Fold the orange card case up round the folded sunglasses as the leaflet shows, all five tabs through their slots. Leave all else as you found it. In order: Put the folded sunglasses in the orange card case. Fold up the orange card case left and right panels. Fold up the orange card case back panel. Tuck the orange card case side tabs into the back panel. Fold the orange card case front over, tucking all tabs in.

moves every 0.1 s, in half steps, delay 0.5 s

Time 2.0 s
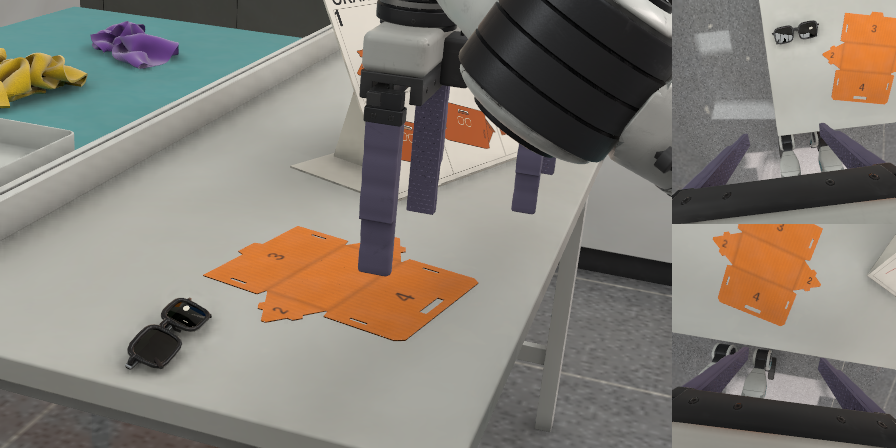C522 R563598529500600500532500595128e621541575 L520581450500600500532500595128e533525376

hold
B505500496
B518500485
B534499473
B545498464
R499502504 L497502503 B550498460
B547499462
L502500501 B536499470
B521499483
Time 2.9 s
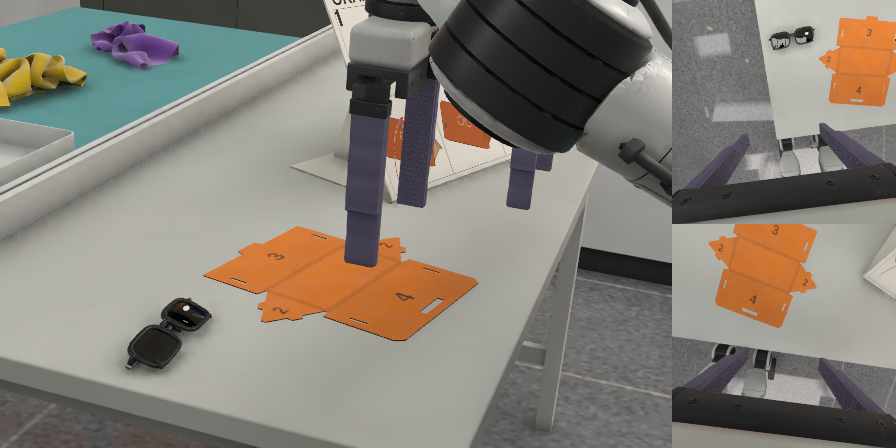C522 R561597532500600500534500594128e620541577 L516581454499600500535500594128e528525379

R503498497 L503498497
R501498496 L501498496
hold
hold
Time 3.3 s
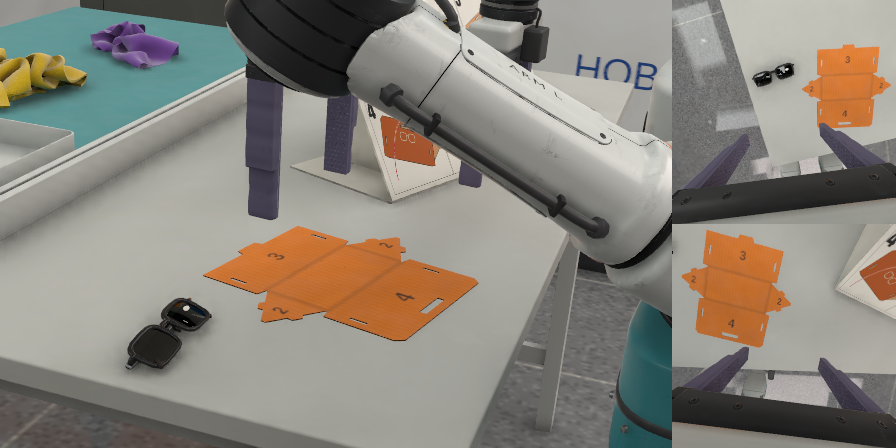C522 R552598548500600500545500589128e617541585 L498581476500600500545500589128e502525399

hold
hold
L493508502500488500497
L484516503500472500491
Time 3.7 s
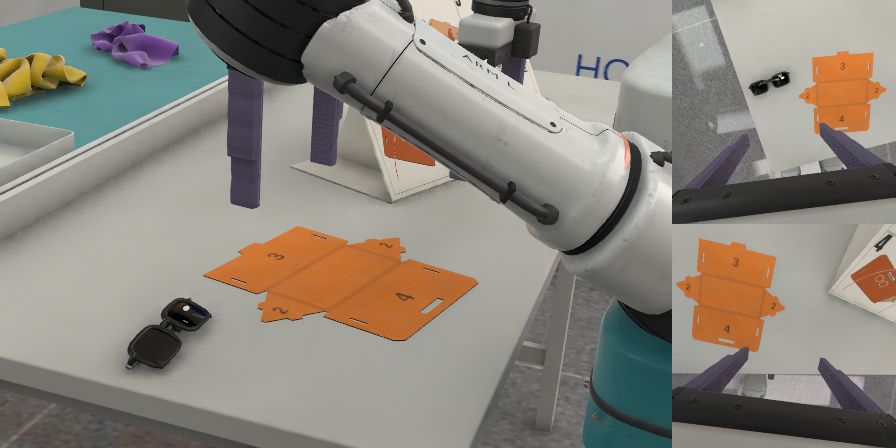C522 R552597550500600500547500588128e616541587 L496581479500600500547500588128e496525405

L477526505500456500500
L473532505500444500485
L468536506500440500500
L468536508500440500493e498504506
L468536506500440500500e500502506
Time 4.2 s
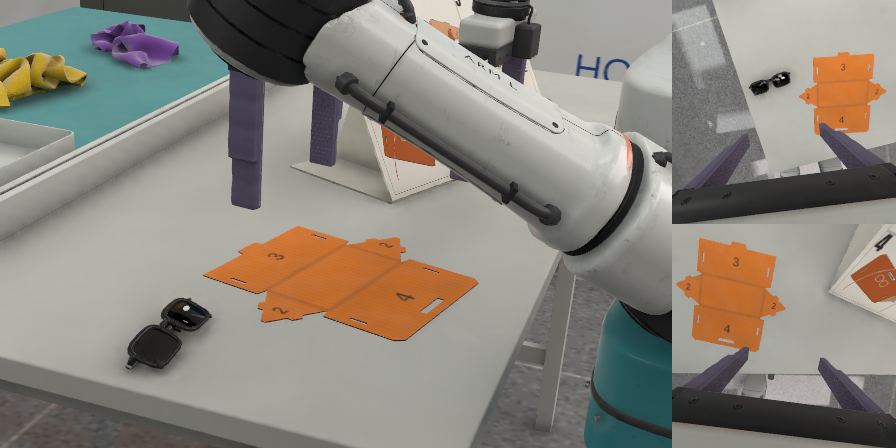C522 R552598550500600500547500588128e616541587 L496582479500600500543500590128e496526405

L468534506502440501494
L468534506502440501500
L468534506499440502494
L468534508499442502500
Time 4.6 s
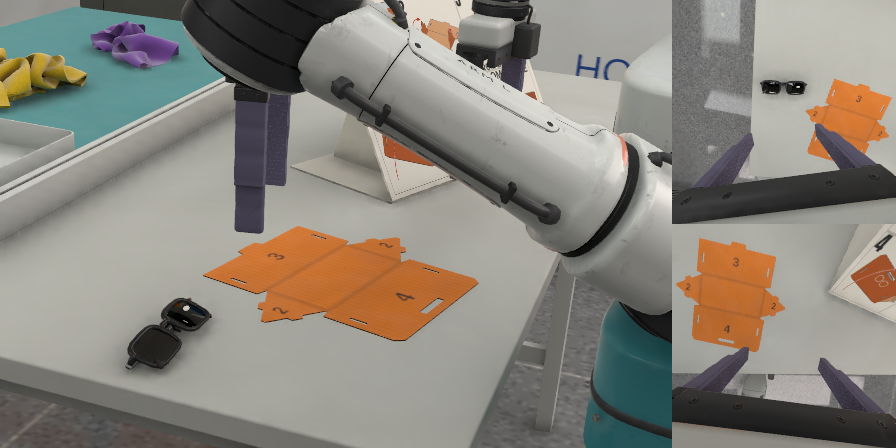C522 R551598550500600500547500588128e616541587 L490588480500600500505500600113e495528406

L468536508500442500494
L468536506500440500500e497506514
L470534506502440501493e498504512
L473530505501446503500
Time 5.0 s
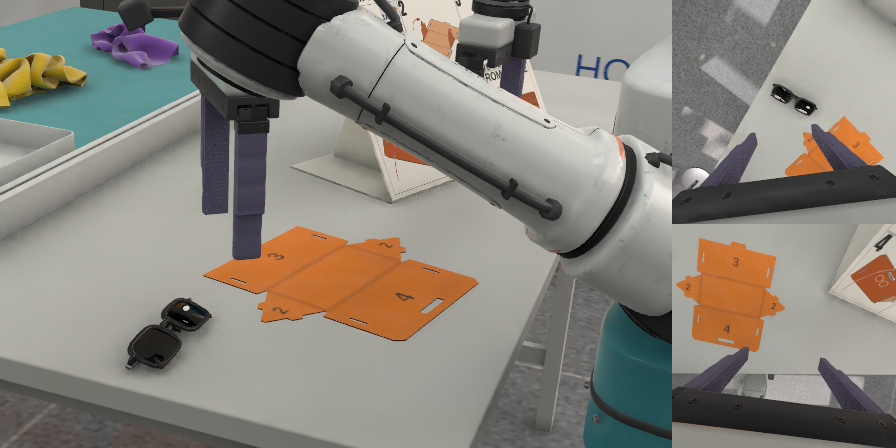C522 R551598550500600500547500588128e616541587 L483596482500600500459500591100e495529407

L475528504500452500500
L482520504500466500500
L489512502500480500500
hold
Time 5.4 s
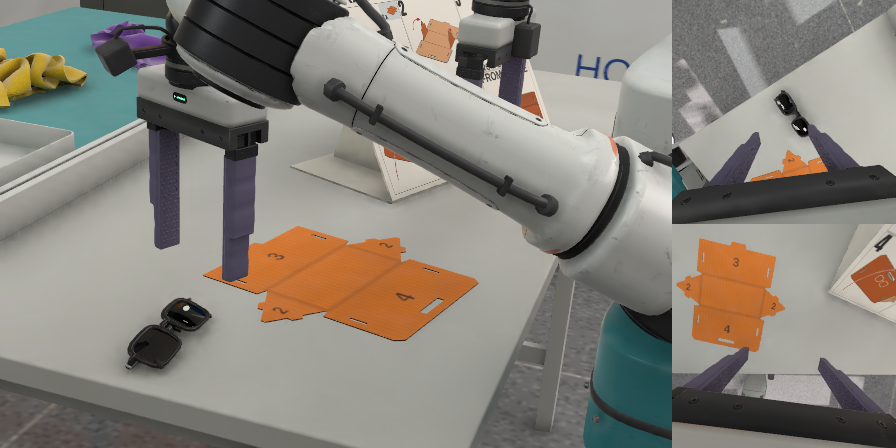C522 R551598550500600500547500588128e616541587 L475604483501600499423501564088e494531411

hold
L500500500501500503500
hold
L500500500500500500500
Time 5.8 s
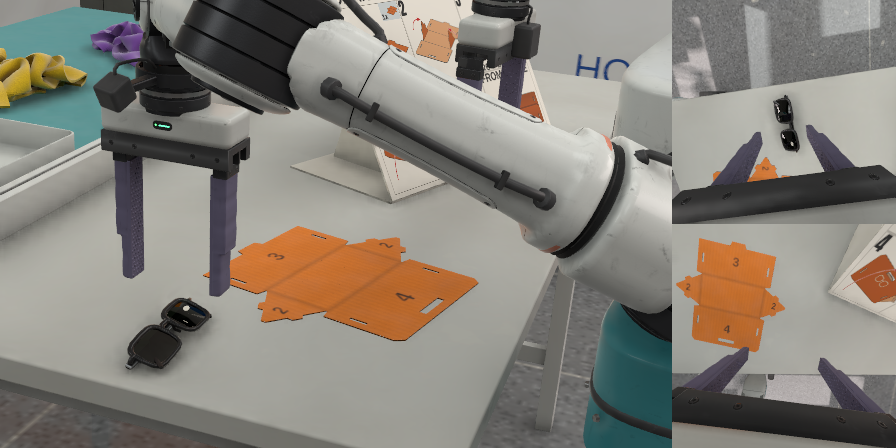C522 R551598550500600500547500588128e616541587 L471610484501600500406501534081e493533414

hold
L500502500500502500488
L497510501500504500500
L497522501500506500482
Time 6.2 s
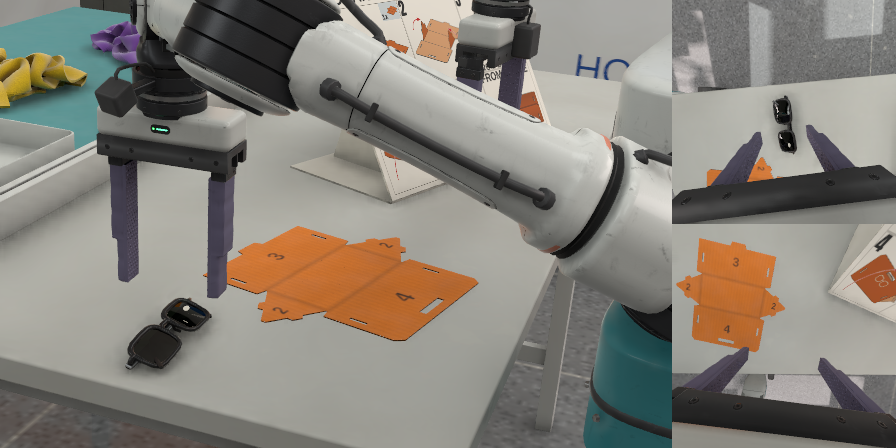C522 R551598550500600500547500588128e616541587 L470611485500600500404500529081e493533414

L497532501
L497536501500504500500
L498536499
L500534500
